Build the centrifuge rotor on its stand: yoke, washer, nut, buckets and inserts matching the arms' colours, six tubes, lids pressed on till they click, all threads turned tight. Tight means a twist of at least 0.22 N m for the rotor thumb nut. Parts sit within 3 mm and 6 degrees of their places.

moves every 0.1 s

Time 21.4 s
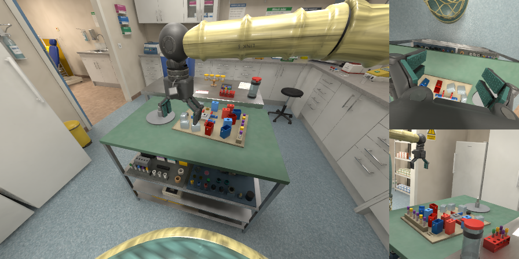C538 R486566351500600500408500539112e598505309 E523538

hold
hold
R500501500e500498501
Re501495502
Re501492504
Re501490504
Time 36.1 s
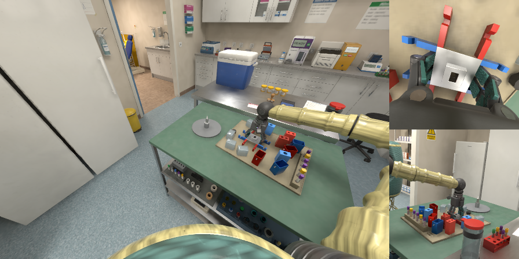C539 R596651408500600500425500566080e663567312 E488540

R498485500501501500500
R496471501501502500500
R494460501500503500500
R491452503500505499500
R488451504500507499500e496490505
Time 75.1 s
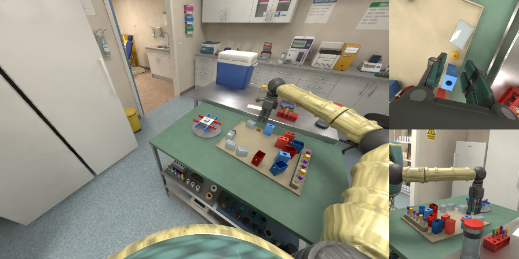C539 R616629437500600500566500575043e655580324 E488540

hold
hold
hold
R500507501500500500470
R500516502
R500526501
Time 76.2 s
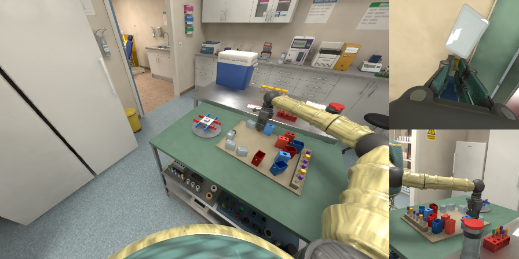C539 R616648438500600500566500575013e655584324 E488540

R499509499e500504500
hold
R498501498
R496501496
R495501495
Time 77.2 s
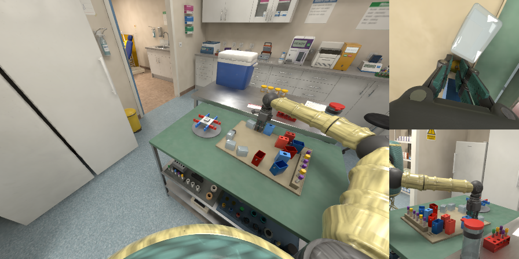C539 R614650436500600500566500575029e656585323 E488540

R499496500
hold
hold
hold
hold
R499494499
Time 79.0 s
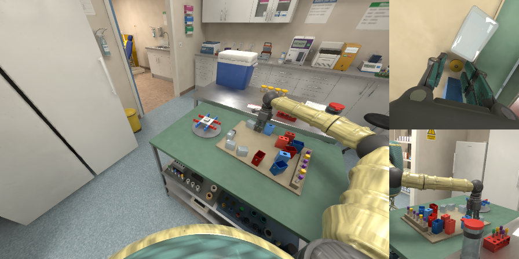C539 R615649436500600500566500575041e656584323 E488540

R501505502
R500509500
hold
R499501500
hold
hold
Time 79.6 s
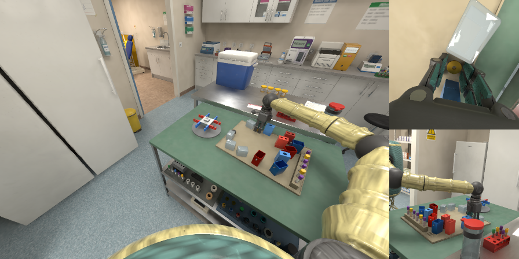C539 R615651437500600501566500575038e656585324 E488540

R499500500500500499486
hold
hold
hold
hold
hold
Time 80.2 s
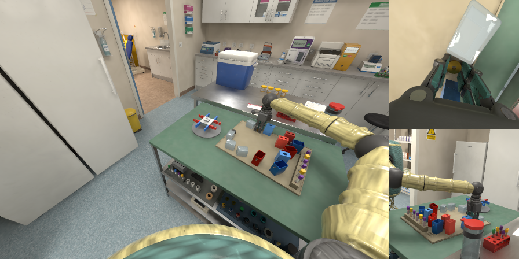C539 R615651437500600500566499575028e656585324 E488540

R499497500
R499491500
R499479500
R498467500e500496500
R496459500
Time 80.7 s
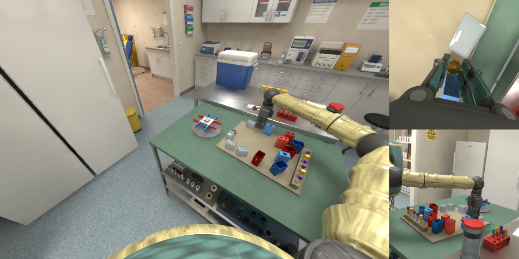C539 R615642437500600501566499575028e656584324 E488540

R492457500499501500500
R487457501
R482459502
R476467502500501500500
R471478502
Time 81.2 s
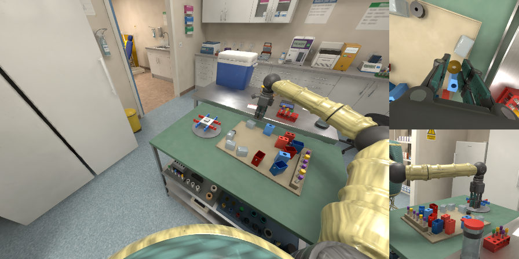C539 R606622438500600500568500574028e653578327 E488540

R466489502500501500500
R461496503500501500500e487502516
R456499503500502500500
R451500504500502500500
R447498504500502500500
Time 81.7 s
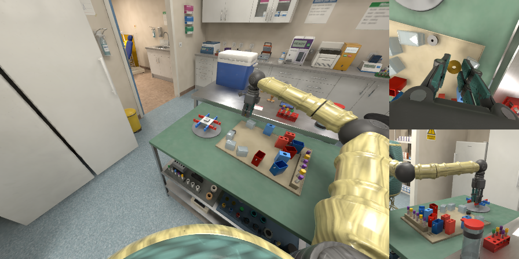C539 R583620439500600500570500572028e645577336 E488540

R445499504500502500500
R444500504e475503524
R444500504501502501500
R445500504
R446498504500502500500
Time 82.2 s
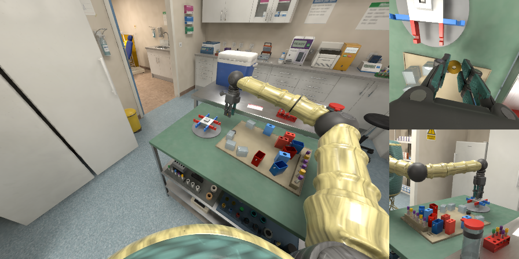C539 R554620442500600500572500569028e631578349 E488540

R447499503500502500500e469501523
R450500503500502500500e470503521
R456500503
R462499503501501500500
R467499502501502500500
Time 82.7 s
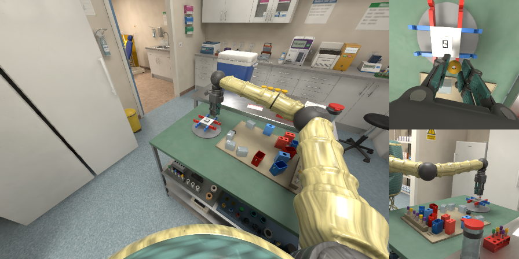C539 R530620443501600500574499567028e616578359 E488540

R472499502
R477500501
R482502501
R488503501
R493503500500501501500
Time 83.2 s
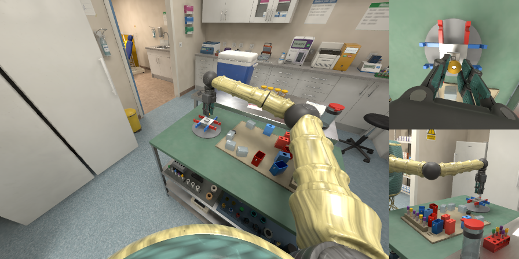C539 R520621444501600500575499566028e608577363 E488540

R496504499
R498503500500500500500
R499502500
hold
hold
hold
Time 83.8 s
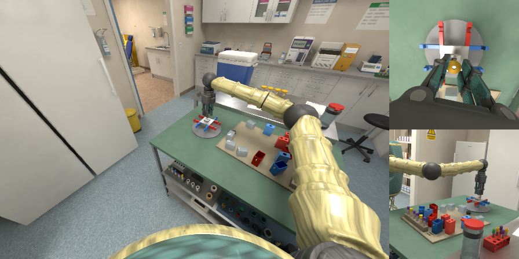C539 R519623444500600500575500566028e608578364 E488540

hold
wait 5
R500504499
R500508499e500506500
R499509499e502508501
R499507499
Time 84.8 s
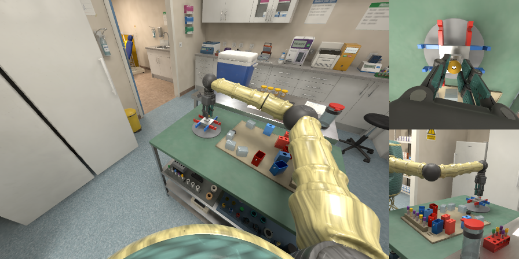C539 R519625444500600500575500566028e608579363 E488540

R500506499
R500505500
hold
hold
hold
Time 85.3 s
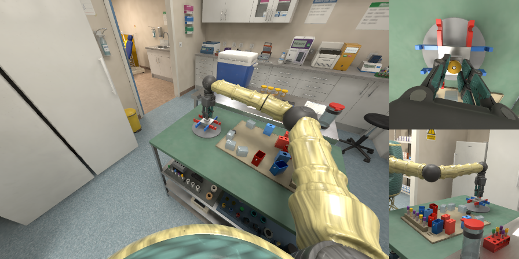C539 R520627444500600500575500566028e608580363 E488540

hold
R499504499
R499508499
R500508499
R500506499
hold
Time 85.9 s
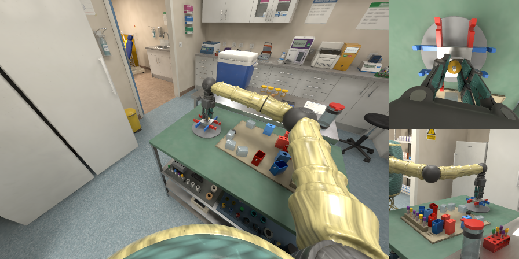C539 R520630444500600500575500566028e608581363 E488540

R499501499500500500514
hold
hold
R500499500
hold
hold
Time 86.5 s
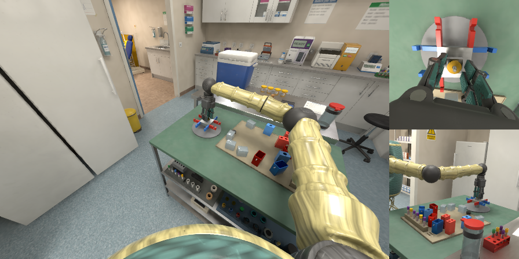C539 R520631444500600500575500566042e608582363 E488540

hold
R499493500
R499486500
R499481500
R500483499500499500500
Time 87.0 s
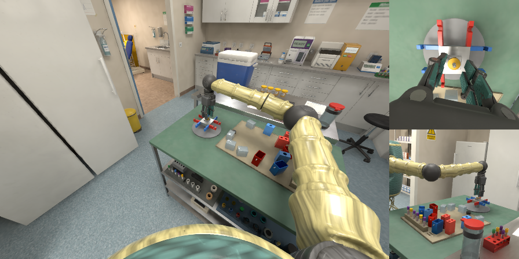C539 R520625444500600500575500566042e608579363 E488540

R501489499500498500500
R503496499500497500500
R505500498500495500500
R507500497500493500500
R509499497500491500500
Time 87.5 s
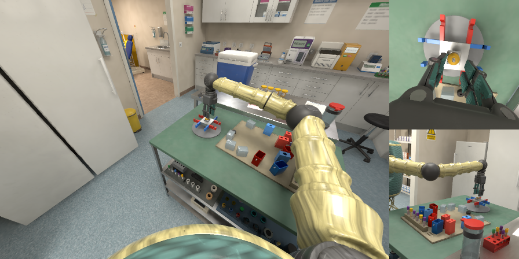C539 R522623443500600501569500573042e610578362 E488540

R510499496500489500503e509503496
R512500495500487500500e510503495
R514500495500485500500e511501494
R516499495500483500500e513499493
R517500494499482500503e514500492
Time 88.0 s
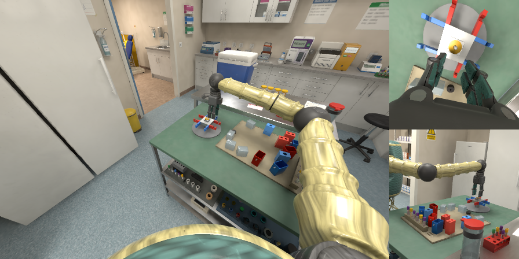C539 R530623441500600501546499589047e616578359 E488540

R518500493499481500500e515500491
R519499494500481500500e516500491
R518499494500480500500e515500490
R518499494500480500500e513502491
R518499494500481500500
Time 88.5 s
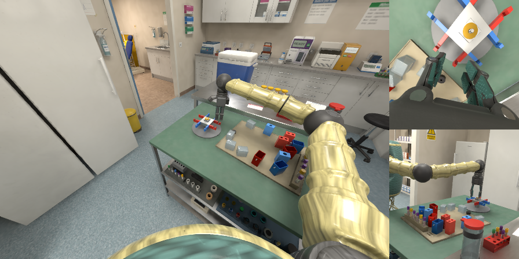C539 R540623438499600501511499599048e624579354 E488540

R519500493500481499500
R518500493499481499500
R518500493499481500500
R518499494500480500500
R519499494500480500500
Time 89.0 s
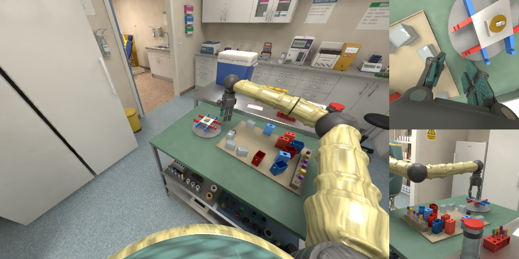C539 R550623434500600501475499597048e632578348 E488540

R518499493500481500500
R518499494499481500500e513502490
R517499494499481500500e511502490
R517500494500482500500e511501490
R515500494500484500500e511500490
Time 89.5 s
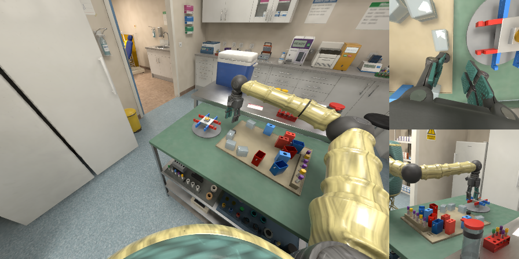C539 R560623431500600500443499582048e639578342 E488540

R513499495500486500500e508500492
R511499496500488500500e507501493
R509500497500490500500
R507503497500492500500
R506505497500494499500
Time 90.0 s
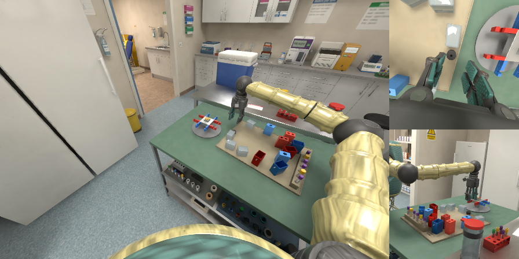C539 R565624429499600501428499569048e643579339 E488540

R504507498500496499500
R502509499500497500500
R500509499
R500507499
R499504500
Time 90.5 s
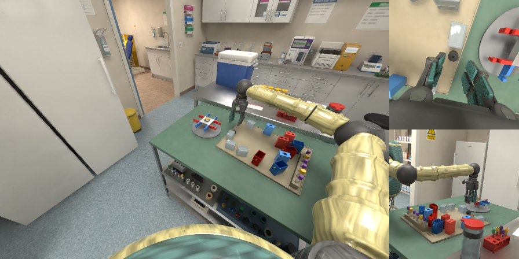C539 R567628429500600500426499567048e644580337 E488540

hold
R499500500
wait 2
R500506498
R500513497
R500519497
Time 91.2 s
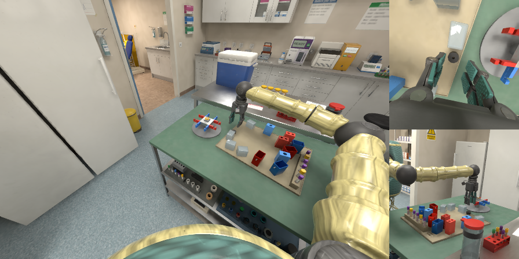C539 R567631429500600501426499567048e645581337 E488540

R500523499499500500500
R499525499
R499525499e500512499
R499523499
R500523500
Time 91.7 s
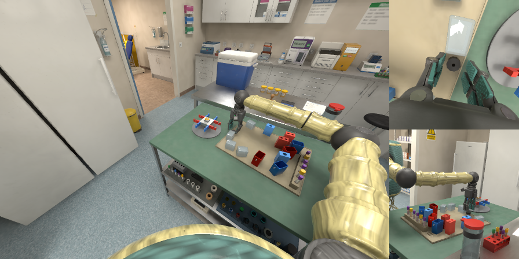C539 R567645428499600500426500567048e644586337 E488540

R500518500
R499512499
R499505499
hold
hold
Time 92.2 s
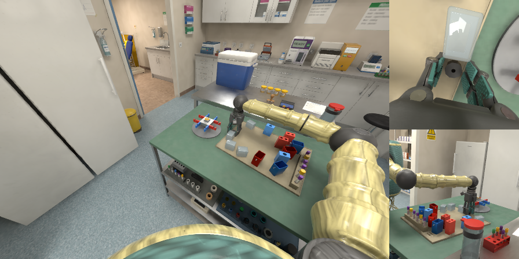C539 R567651428499600500426500567048e644588337 E488540

R499500500500500500479
hold
hold
R500499499
hold
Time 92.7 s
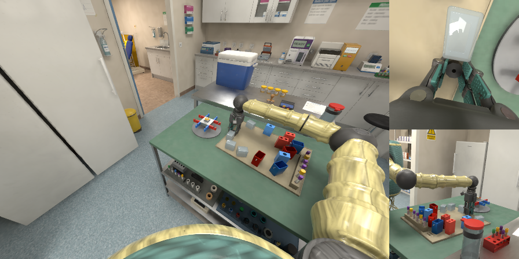C539 R567651428499600500426500567032e644588337 E488540

hold
R499495500
R499489500
R498478500500499500500
R496466501500498500500
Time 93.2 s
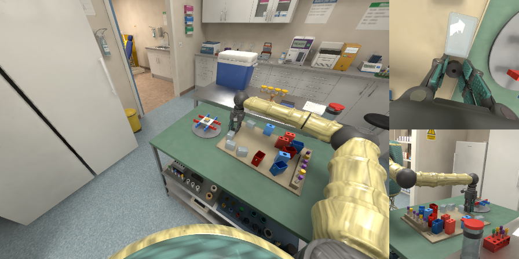C539 R566644428499600500425500566032e644586337 E488540

R492458502500496500500e496489505
R489455503500495499500e492488509
R486456504500493499500e490488510
R483458506500491500500
R479468507500489500500
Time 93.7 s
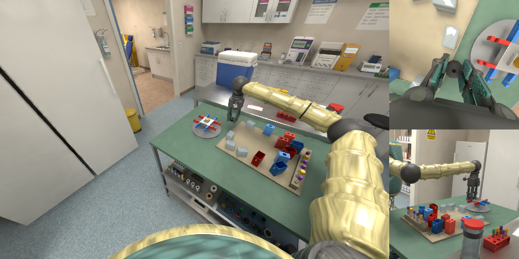C539 R559622431499600500417500556032e640580341 E488540

R475481508500487500500
R472491509500485500500
R469497510500483500500
R467499511500481500500
R465499511500481500500
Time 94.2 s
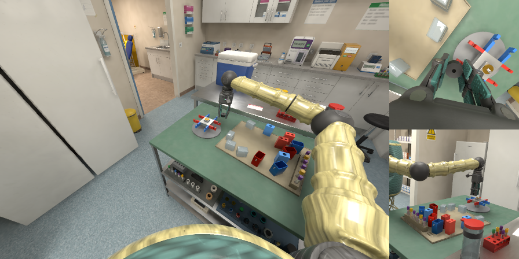C539 R544619436500600499404500527032e629577351 E488540

R466500511500481500500e473502519
R467500510501482500500e475504517
R469500510501483500500
R472499509500485500500
R476500507500487500500
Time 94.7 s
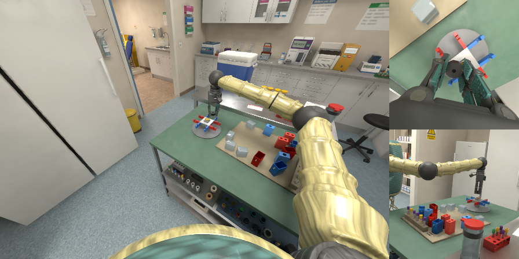C539 R527619441500600499400500496032e615578360 E488540

R479499506501489500500
R484500505501491500500
R486500504500492500500
R490502503500494500500
R494503502500497500500
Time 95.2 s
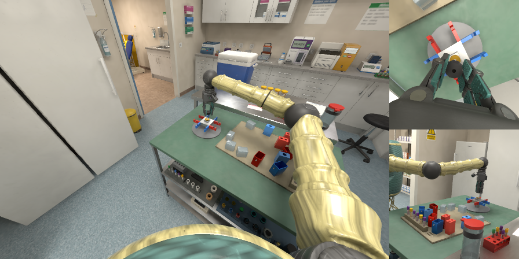C539 R520620444500600500402500482032e608577363 E488540

R497504500
R498504499500499501500
R499504499
R499501500500500500500
hold
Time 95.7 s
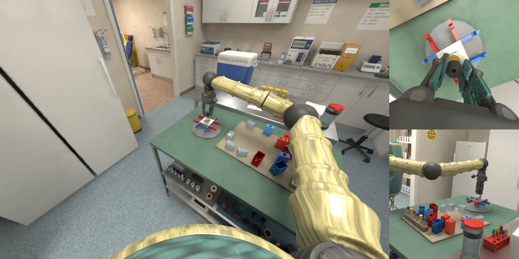C539 R519622444500600500402499481032e607578364 E488540

hold
R500500499
hold
hold
hold
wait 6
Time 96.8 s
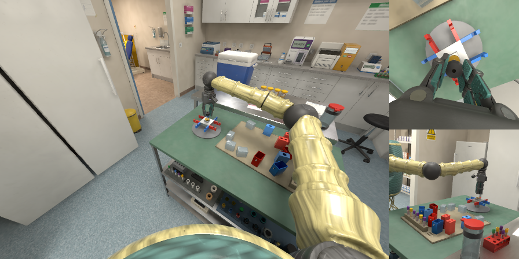C539 R519622444500600500402500481032e607578364 E488540

R500505499
R500511499
R500513499
R499510499
R499509499
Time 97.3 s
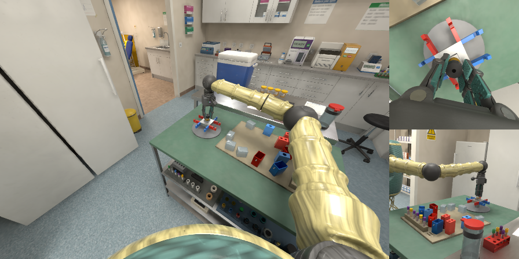C539 R519627444500600500402500481032e608580363 E488540

R499508499
R499505499
R499502499
hold
hold
R499502499500513500500
